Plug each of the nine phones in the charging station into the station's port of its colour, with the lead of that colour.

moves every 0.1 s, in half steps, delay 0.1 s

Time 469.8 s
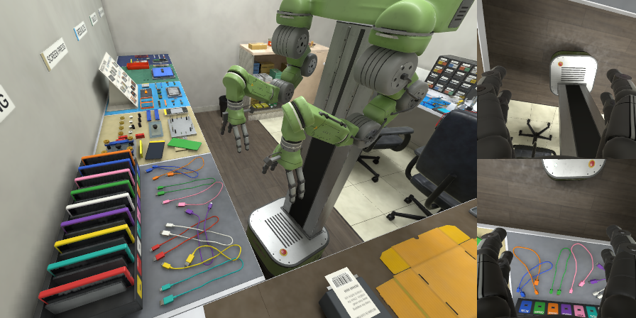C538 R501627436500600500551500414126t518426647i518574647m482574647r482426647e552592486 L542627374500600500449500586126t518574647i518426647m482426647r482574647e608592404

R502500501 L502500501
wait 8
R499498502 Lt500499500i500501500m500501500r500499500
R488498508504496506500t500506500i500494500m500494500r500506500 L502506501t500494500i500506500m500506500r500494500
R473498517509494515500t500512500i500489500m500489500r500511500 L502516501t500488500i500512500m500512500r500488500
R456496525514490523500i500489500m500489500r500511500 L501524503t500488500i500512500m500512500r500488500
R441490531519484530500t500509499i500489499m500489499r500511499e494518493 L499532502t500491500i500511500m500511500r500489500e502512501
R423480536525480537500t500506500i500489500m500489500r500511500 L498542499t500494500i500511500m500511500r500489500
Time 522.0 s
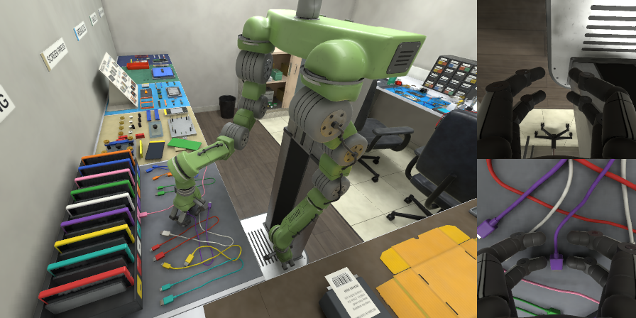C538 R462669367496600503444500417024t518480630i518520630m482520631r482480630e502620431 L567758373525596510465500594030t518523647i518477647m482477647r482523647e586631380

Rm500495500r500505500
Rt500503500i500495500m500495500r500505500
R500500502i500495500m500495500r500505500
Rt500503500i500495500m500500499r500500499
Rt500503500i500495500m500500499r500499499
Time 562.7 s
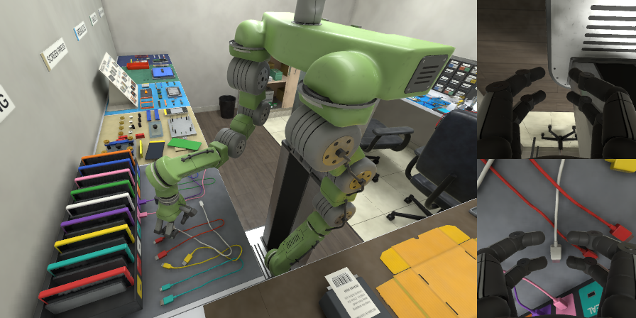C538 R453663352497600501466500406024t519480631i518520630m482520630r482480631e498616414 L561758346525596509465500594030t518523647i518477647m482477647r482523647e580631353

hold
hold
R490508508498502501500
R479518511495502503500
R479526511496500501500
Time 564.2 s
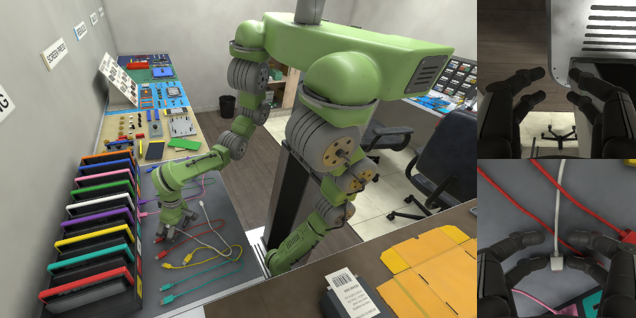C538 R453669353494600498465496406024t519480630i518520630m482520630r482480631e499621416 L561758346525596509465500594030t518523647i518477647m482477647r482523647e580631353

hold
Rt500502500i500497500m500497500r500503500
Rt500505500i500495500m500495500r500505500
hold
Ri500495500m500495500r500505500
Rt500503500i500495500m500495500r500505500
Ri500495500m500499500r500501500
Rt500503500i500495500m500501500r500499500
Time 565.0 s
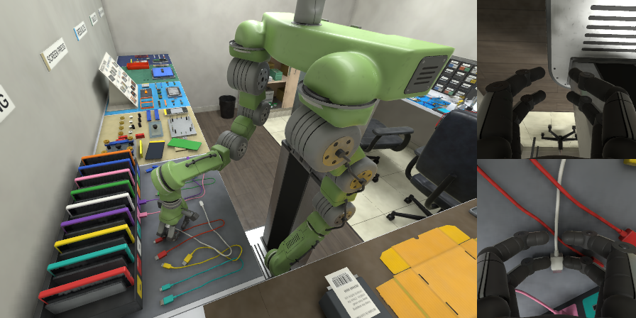C538 R453669353495600498465496406013t519485630i518514630m482515631r482485631e499621416 L561758346525596509465500594030t518523647i518477647m482477647r482523647e580631353

Rt500504500i500495500
Ri500495500
Rt500504500i500495500
Rt500504500i500495500
R501502502i500495500
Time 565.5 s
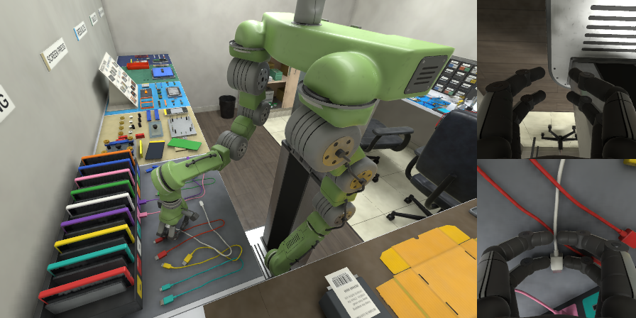C538 R453669352495600498465496406002t519490631i518507631m482516631r482484631e499621416 L561758346525596509465500594030t518523647i518477647m482477647r482523647e580631353

R501502502t500499499i500499499m500499499r500501499
Rt500506495i500488492m500488494r500512494
Rt500513490i500479484m500479487r500521487
Rt499518487i500474478m500473481r500527481
Rm500475482
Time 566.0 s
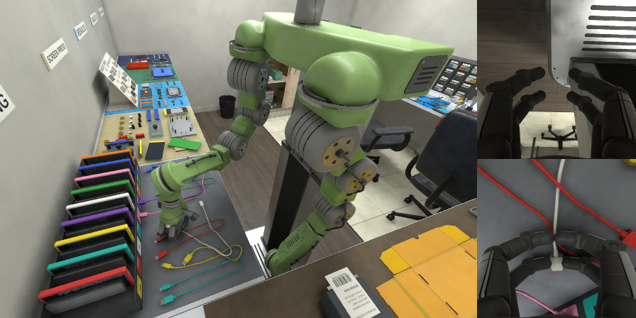C538 R453669353495600498465496406000t519491630i518505630m482514630r482486630e499621416 L561758346525596509465500594030t518523647i518477647m482477647r482523647e580631353

hold
Rt500516488
hold
hold
Ri500474479
hold
hold
Rt500517487m500474482
hold
hold
Rr500527481
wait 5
R500480502
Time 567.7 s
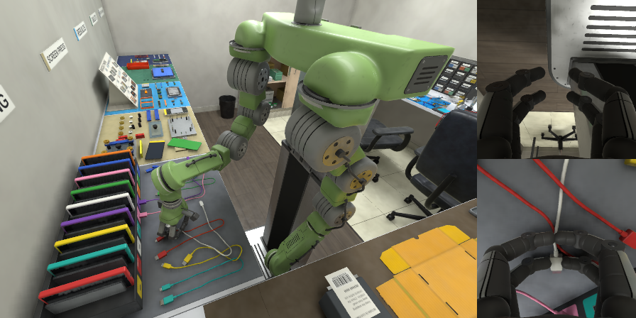C538 R453669353495600498465496406000t518492630i518505630m482513630r482485630e499621416 L561758346525596509465500594030t518523647i518477647m482477647r482523647e580631353

R500460502
R500452500
R500456500i500474478
R500472500
hold
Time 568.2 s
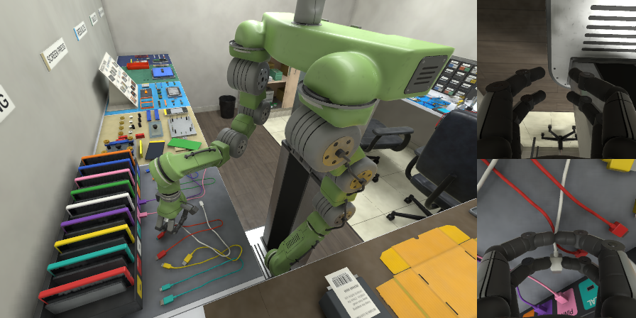C538 R453660353494600498465496406000t518492630i518505630m482513630r482485630e499617415 L561758346525596509465500594030t518523647i518477647m482477647r482523647e580631353

hold
hold
hold
hold
hold
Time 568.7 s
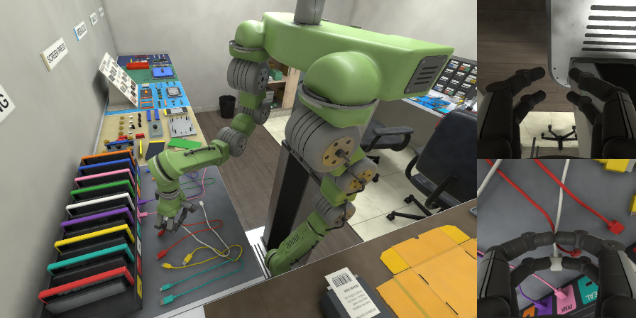C538 R453659353495600498465496406000t518492630i518505630m482513630r482485630e499616415 L561758346525596509465500594030t518523647i518477647m482477647r482523647e580631353

hold
hold
hold
hold
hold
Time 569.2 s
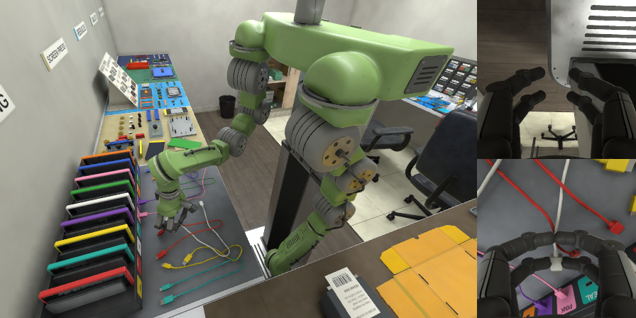C538 R453659353495600498465496406000t518492630i518505630m482513630r482485630e499616415 L561758346525596509465500594030t518523647i518477647m482477647r482523647e580631353

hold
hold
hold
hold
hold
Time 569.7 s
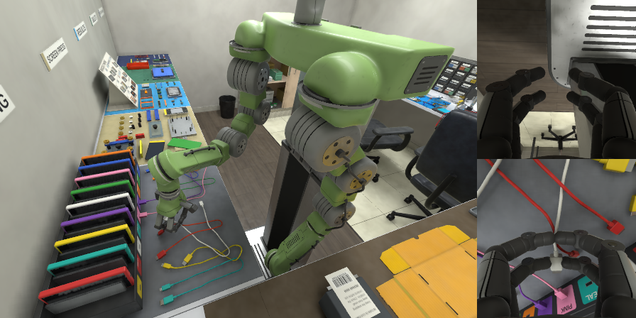C538 R453659353495600498465496406000t518492630i518505630m482513630r482485630e499616415 L561758346525596509465500594030t518523647i518477647m482477647r482523647e580631353

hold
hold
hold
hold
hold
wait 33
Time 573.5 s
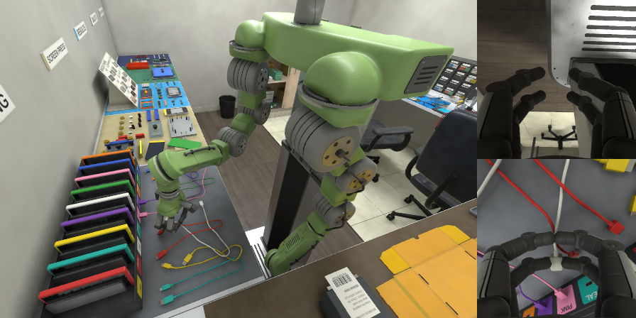C538 R453659353495600498465496406000t518492630i518505631m482513630r482486630e499616415 L561758346525596509465500594030t518523647i518477647m482477647r482523647e580631353

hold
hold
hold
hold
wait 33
R500510502
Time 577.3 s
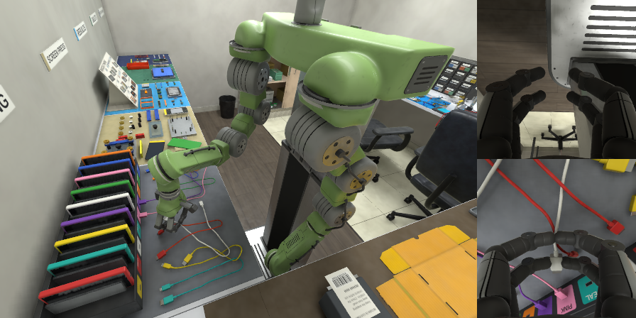C538 R453659353495600498465496406000t518492630i518505631m482513630r482486630e499616415 L561758346525596509465500594030t518523647i518477647m482477647r482523647e580631353

R500522502
R500526502
R500524500
R502514500
hold
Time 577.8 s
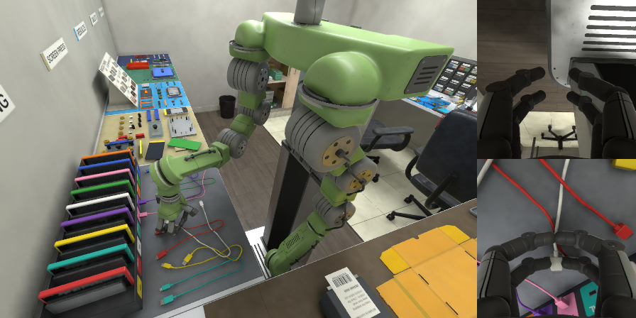C538 R453664353495600498465496406000t518492630i518505631m482513630r482486630e499618415 L561758346525596509465500594030t518523647i518477647m482477647r482523647e580631353

hold
R500500500
hold
Ri500474478
Rt500512491i500481485m500479487r500522487
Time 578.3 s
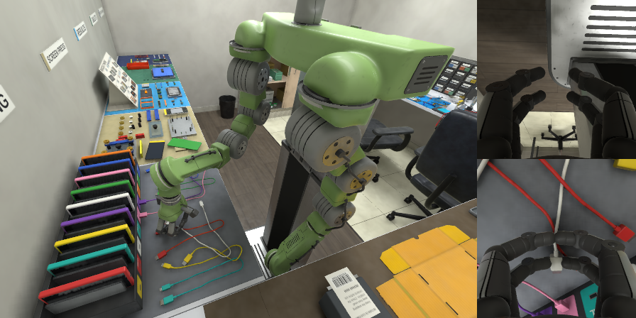C538 R453665353495600498465496406000t518492630i518505631m482513630r482486630e499619415 L561758346525596509465500594030t518523647i518477647m482477647r482523647e580631353

Rt500503497i500495495m500490496r500511496
Rt500496500i500506499m500498500r500503500
Rt500495501i500508500m500499501r500502501
Rt500495501i500509500r500502499
Rt500497501i500505501r500503499
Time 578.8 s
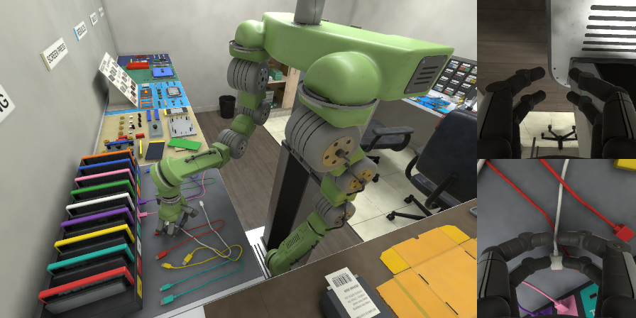C538 R453665353495600498465496406006t518488630i518510630m482514631r482485632e499619415 L561758346525596509465500594030t518523647i518477647m482477647r482523647e580631353

Rt500499500i500501500m500497499r500504498
hold
Rt500501500i500499500m500496498r500504498
Rr500505498
Rt500503500i500498500m500497498r500503498
Rt500505500i500495500m500498499r500501499
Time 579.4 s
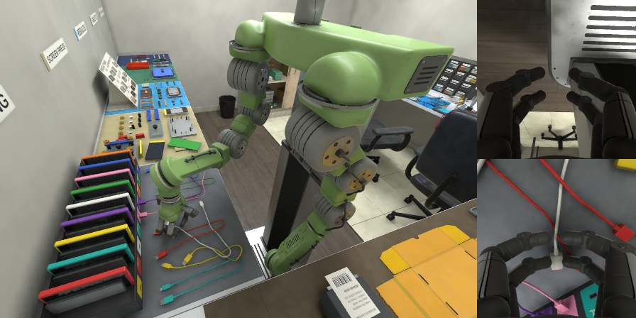C538 R453665353495600498465496406009t518488631i518513630m482515632r482486631e499619415 L561758346525596509465500594030t518523647i518477647m482477647r482523647e580631353

hold
Rt500504500i500495500
Rt500503500i500495500
Rt500503500i500495500r500501499
Rt500504500i500495500
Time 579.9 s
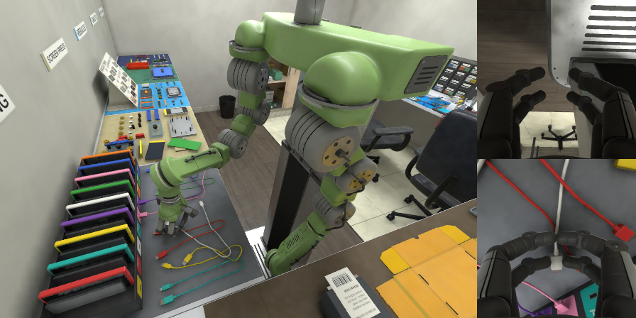C538 R453665353495600498465496406000t518493631i518507631m482515632r482485631e499619415 L561758346525596509465500594030t518523647i518477647m482477647r482523647e580631353

Ri500494499
Rt500501499i500496499
Rt500508493i500487491m500487493r500512494
Rt500515488i500478483m500477486r500522487
Rt500520483i500473475m500472479r500528480
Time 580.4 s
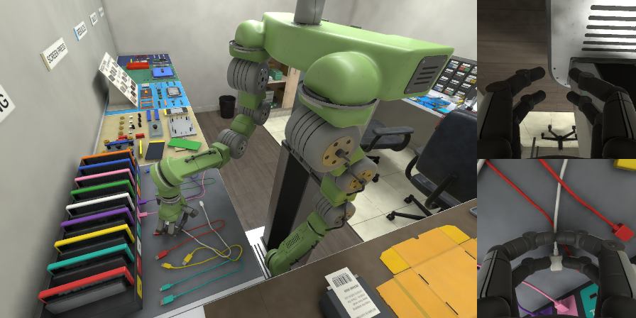C538 R453665353495600498465496406000t518493632i518506632m482513631r482485631e499619415 L561758346525596509465500594030t518523647i518477647m482477647r482523647e580631353

hold
hold
R500488500500498500500
R499476496500492500500
R494474482500470498500
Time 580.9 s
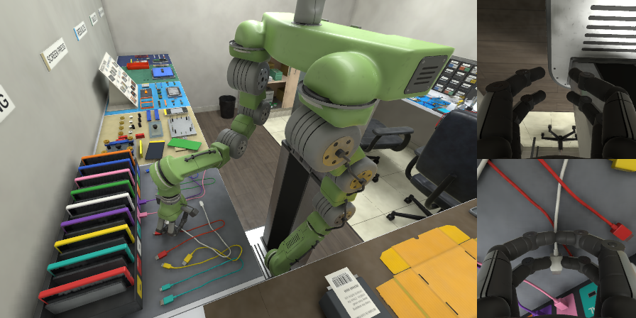C538 R453663352495600498467496406000t518494632i518506632m482513630r482485631e499618415 L561758346525596509465500594030t518523647i518477647m482477647r482523647e580631353

R490478465501446496500
R485490453501428494500
R480502448501422496500e465504448 Le498500500
R474514455501438496500
R471518466500460498500
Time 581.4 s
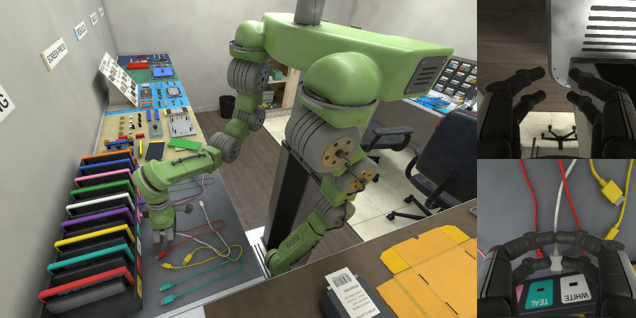C538 R449661341500600498522498402000t518494632i518506632m482513630r482485631e492616406 L560758346525596509465500594030t518523647i518477647m482477647r482523647e580631353

R476514482500480500500
R483508494
R492504500
hold
hold
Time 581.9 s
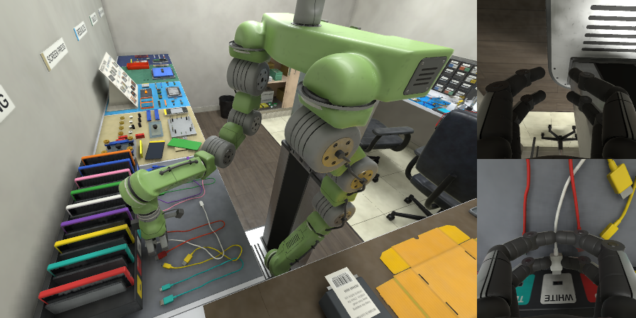C538 R444664338501600499534498406000t518494632i518506632m482513630r482485631e487617400 L561758346525596509465500594030t518523647i518477647m482477647r482523647e580631353

hold
R500498500
R496498499500500502500
R494498499
R492498498500500502500
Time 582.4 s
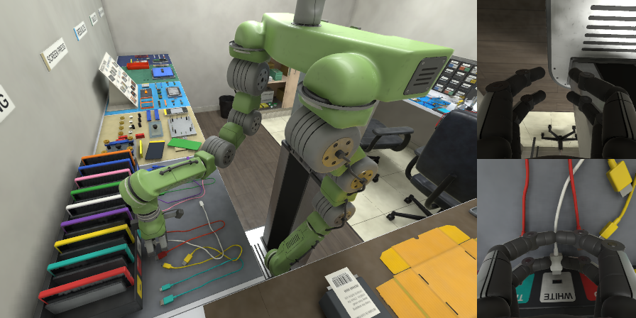C538 R443663337500600498534498406000t518494632i518506632m482513630r482485631e487617400 L561758346525596509465500594030t518523647i518477647m482477647r482523647e580631353

R492498500498500501500
R492498500498500501500
R492498498499500504500
R492498498
R492498498
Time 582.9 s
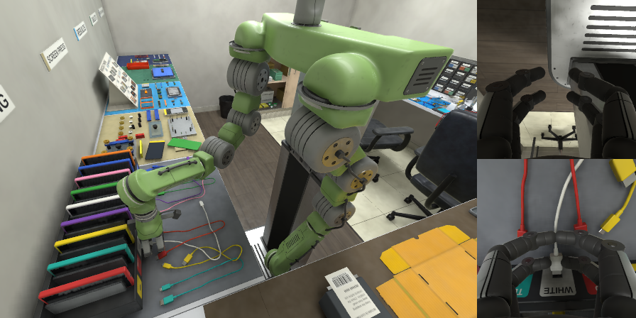C538 R441663336498600497534498406000t518494632i518506632m482513630r482485631e487617399 L561758346525596509465500594030t518523647i518477647m482477647r482523647e580631353

R490498498
R490498498
R490498498
R488498497
R486498497
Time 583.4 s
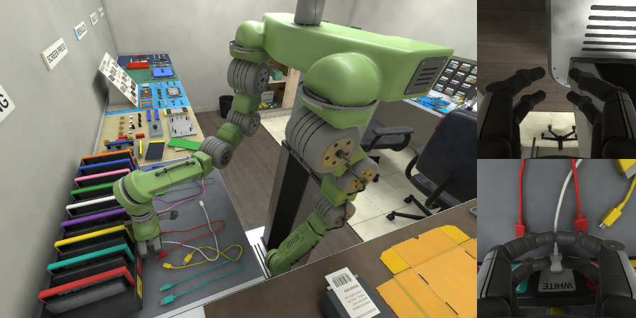C538 R439663336498600497534498406000t518494632i518506632m482513630r482485631e485616398 L561758346525596509465500594030t518523647i518477647m482477647r482523647e580631353

R484498496
R484500496
R484500496
hold
R486500497
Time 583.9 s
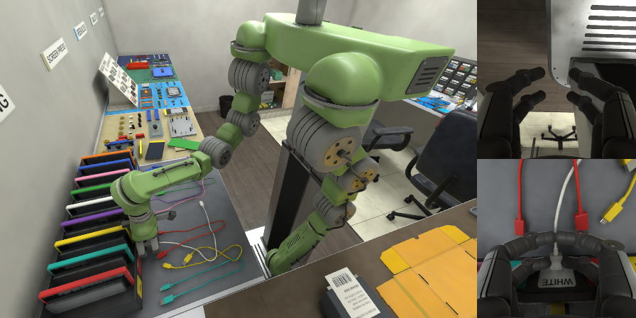C538 R438663335497600497535498406000t518494632i518506632m482513630r482485631e484616397 L561758346525596509465500594030t518523647i518477647m482477647r482523647e580631353

R490500498
R492500498
R496500501
R498500501
hold
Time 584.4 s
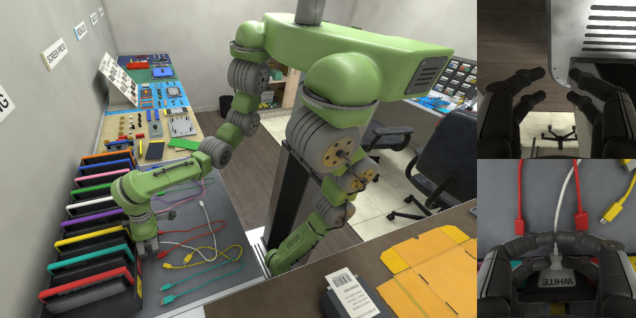C538 R438663335497600497534498406000t518494632i518506632m482513630r482485631e484616397 L561758346525596509465500594030t518523647i518477647m482477647r482523647e580631353

hold
R500500502500500500500
hold
hold
hold
R500500502
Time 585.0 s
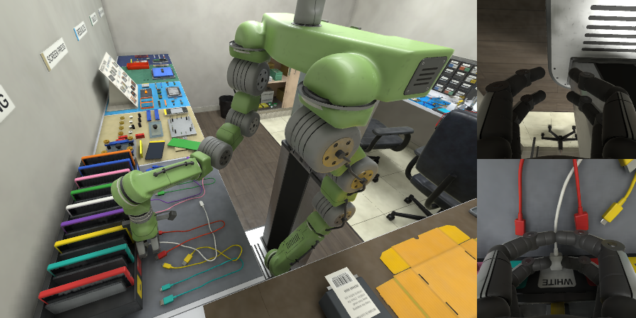C538 R438663335497600497535498406000t518494632i518506632m482513630r482485631e485616397 L561758346525596509465500594030t518523647i518477647m482477647r482523647e580631353

hold
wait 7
Rt500517485i500475478m500475482r500526482
R498500500t500507491i500487488m500484490r500516490
Rt500494497i500504497m500498498r500503498
R498500500499500498500t500489499i500512499m500505500r500497500
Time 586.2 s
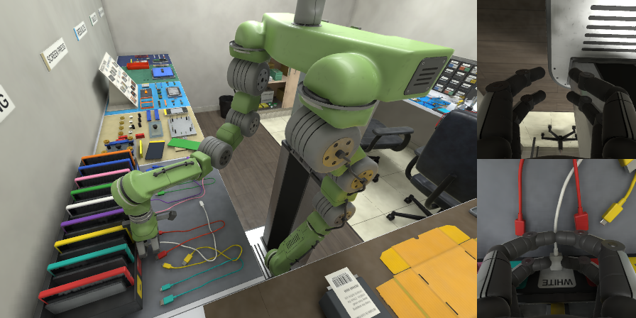C538 R438663335497600497535498406000t518493631i518505631m482513630r482485631e485616397 L561758346525596509465500594030t518523647i518477647m482477647r482523647e580631353

Rt500488500i500515500m500506500r500496500
Rt500492501i500511501m500506500r500496500
Rt500498501i500505501m500503501
Rm500501500r500499500
Rt500501500m500499500r500501500
Ri500499500
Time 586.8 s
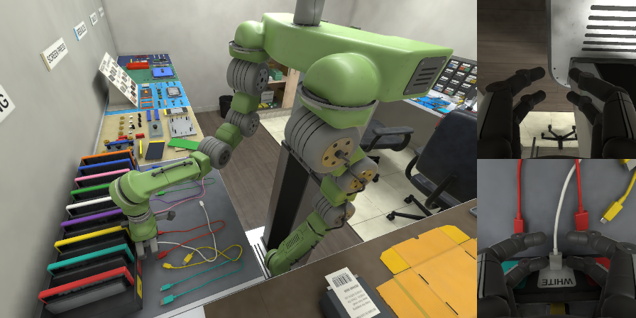C538 R438663335498600497535498406021t518482631i518519631m482519631r482481631e484616397 L560758346525596509465500594030t518523647i518477647m482477647r482523647e580631353

R501498502m500499500
hold
R503496503
R503490503
R507482506500506500500
R515476516502514500500
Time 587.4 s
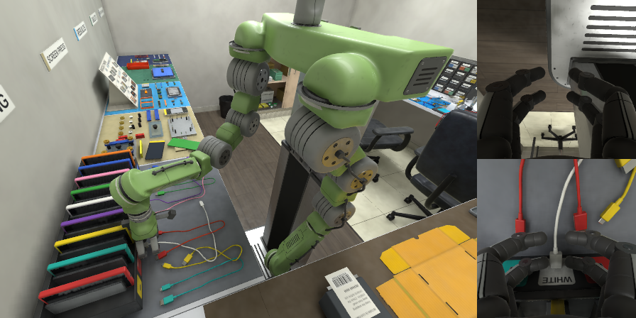C538 R438661335498600497534497406020t518482630i518518631m482518630r482482630e484615397 L561758346525596509465500594030t518523647i518477647m482477647r482523647e580631353

R528476527502530500500
R545484544500550500500
R558492557500566500500
R563498562502574500500
R565502565502578500500
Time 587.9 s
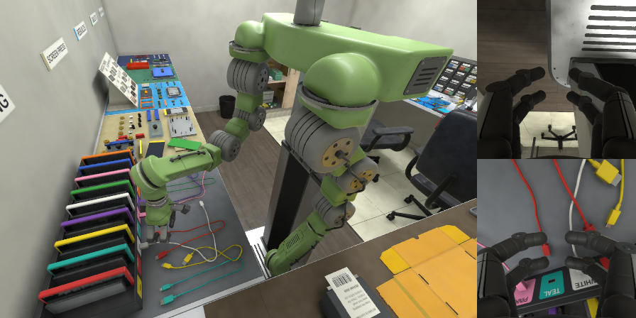C538 R449657346496600498492498400020t518482630i518518631m482518630r482482630e492615406 L561758346525596510465500594030t518523647i518477647m482477647r482523647e580631353

R564504567502580499500
R562502568502580499500e546494565
R560502568502580499500e542506564
R556504567502578499500e541508561
R552504566502574499500e537504558
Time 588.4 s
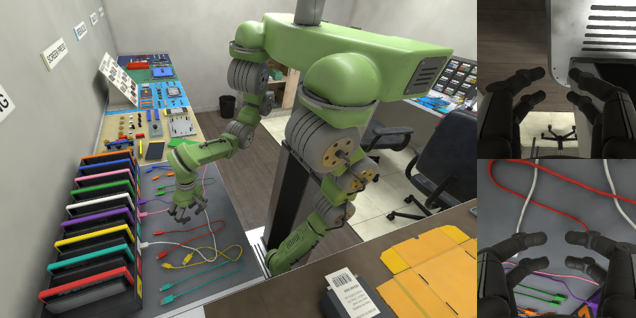C538 R466658364496600502427498432020t518482630i518518631m482518630r482482630e506614424 L561758346525596509465500594030t518523647i518477647m482477647r482523647e580631353

R542502555502564499500e529502550
R529504540500544498500e521502534
R517504523500526498500e512500519
R508502510e504496507
R501500502502502499500e500496500
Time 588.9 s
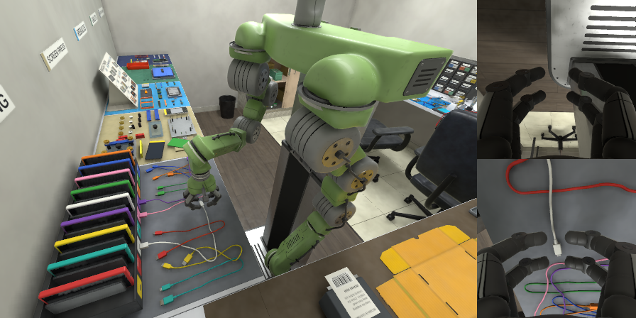C538 R474658375498600503405499468020t518482630i518518631m482518630r482482630e513615436 L561758346525596509465500594030t518523647i518477647m482477647r482523647e580631353

Re499498498
hold
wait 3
R498502500
hold
R500500500
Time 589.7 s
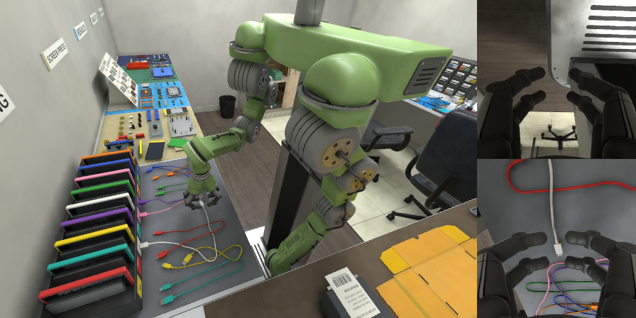C538 R474659375498600504405500468020t518482630i518518631m482518630r482482630e513615436 L561758346525596509465500594030t518523647i518477647m482477647r482523647e580631353

hold
R500502500
R500514502500490500500
R501528506500480500500
R501538506500476500500
R499542506500478500500
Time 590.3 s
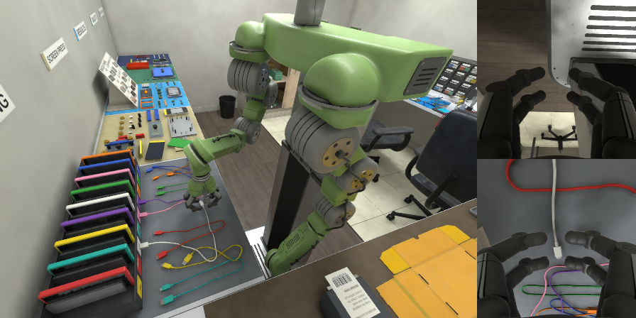C538 R474662375498600504408500462020t518482630i518518631m482518630r482482630e513617437 L561758346525596509465500594030t518523647i518477647m482477647r482523647e580631353

R499534504500486500500
R500522502
hold
R500502500
R500502500
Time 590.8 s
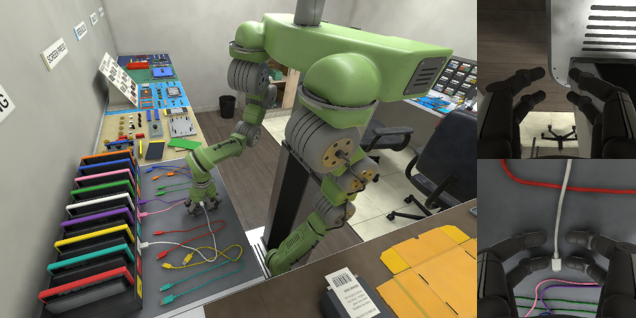C538 R474669376498600504412500452020t518482630i518518630m482518630r482482630e514621438 L561758346525596509465500594030t518523647i518477647m482477647r482523647e580631353

hold
Rt500501500i500498500m500498500r500502500
Rt500504500i500496500m500495500r500505500
hold
Rt500504500i500496500m500495500r500505500
Rt500503501i500496501m500495500r500505500
Rt500503501i500496501m500499500r500501500
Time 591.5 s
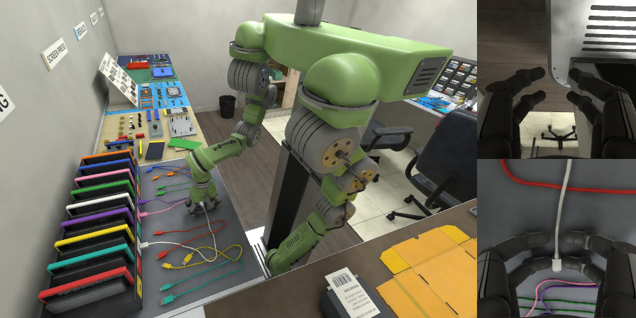C538 R474669376498600504412500452012t518486630i518514630m482514631r482487631e514621438 L561758346525596509465500594030t518523647i518477647m482477647r482523647e580631353

Rt500503501i500496501m500501500r500499500
Rt500504500i500495500
Rt500504500i500495500r500500499
R500502500500500500500t500504500i500495500
Rt500504500i500495500
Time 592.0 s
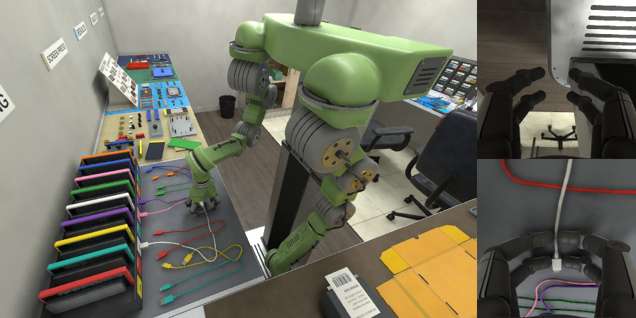C538 R474669376498600504412500452001t518491630i518508631m482514631r482486631e514621438 L561758346525596509465500594030t518523647i518477647m482477647r482523647e580631353

Rt500504500i500495500
Rt500504500i500494500
Rt500502499i500497499
Rt500506495i500489493m500489494r500510495
Rt500513490i500479484m500479487r500520488
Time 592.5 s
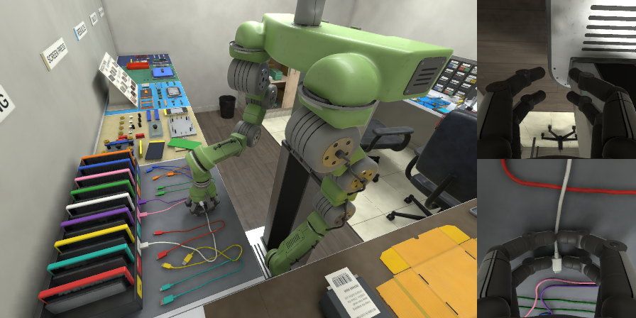C538 R474669376498600503412500452000t518493632i518507632m482514631r482486631e514621438 L561758346525596509465500594030t518523647i518477647m482477647r482523647e580631353

R500504502t500518485i500473477m500473480r500526481
Rm500475482
Rt500516487
Ri500474479
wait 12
R501494513498502501500
